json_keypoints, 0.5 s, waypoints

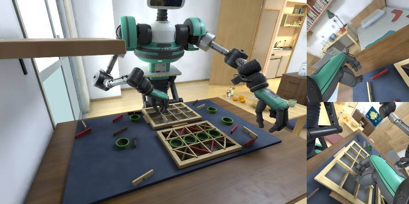R 382 -99 46, 2 8 -100, -20 98 8, 0, tips 15 39 124, 24 54 125, 5 53 125, -10 43 55, -22 42 51. L 658 223 83, 8 2 -100, -95 -30 -8, 19, tips 15 -30 124, 23 -63 125, 6 -64 125, -10 -40 66, -21 -39 59. Base. Camera 1014 -281 384, -89 21 -40, 23 97 -1
{"right": {"points": [379.9, -109.2, 165.1, 383.9, -109.0, 44.8, 380.0, -89.4, 46.4], "thumb": [15.1, 38.9, 123.8], "index": [23.9, 54.1, 125.0], "middle": [5.0, 52.6, 125.2], "ring": [-10.2, 42.6, 55.4], "little": [-22.1, 42.3, 50.7]}, "left": {"points": [647.8, 221.2, 202.5, 639.2, 217.7, 81.3, 676.3, 229.2, 84.6], "thumb": [15.1, -29.5, 124.5], "index": [23.5, -63.5, 124.9], "middle": [5.9, -63.6, 125.4], "ring": [-10.1, -40.4, 65.7], "little": [-21.1, -39.1, 59.4]}, "base": [0.0, 0.0, 0.000]}

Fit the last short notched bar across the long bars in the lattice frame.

{"right": {"points": [379.4, -109.2, 149.7, 383.2, -109.5, 29.3, 379.1, -89.5, 30.9], "thumb": [17.0, 69.0, 108.7], "index": [20.0, 39.1, 119.0], "middle": [5.0, 36.6, 116.1], "ring": [-10.2, 43.6, 55.4], "little": [-21.7, 42.3, 50.6]}, "left": {"points": [648.5, 221.0, 202.3, 639.7, 217.6, 81.1, 677.0, 229.2, 84.4], "thumb": [15.2, -29.6, 124.4], "index": [24.0, -64.0, 124.7], "middle": [5.8, -63.8, 125.5], "ring": [-10.2, -40.6, 65.5], "little": [-20.8, -39.1, 59.3]}}
